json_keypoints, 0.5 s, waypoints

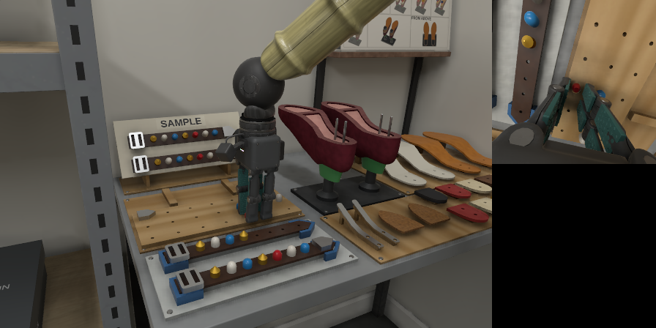R 811 -72 18, 0 0 -100, 100 -4 0, 23. Camera 291 218 325, 83 -43 -35, -45 -89 2
{"arm": {"points": [811.7, -72.0, 138.4, 789.5, -70.8, 18.5, 833.0, -72.4, 18.3]}}

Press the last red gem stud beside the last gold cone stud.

{"arm": {"points": [811.2, -71.8, 138.8, 800.5, -71.0, 18.8, 821.0, -71.8, 18.8]}}
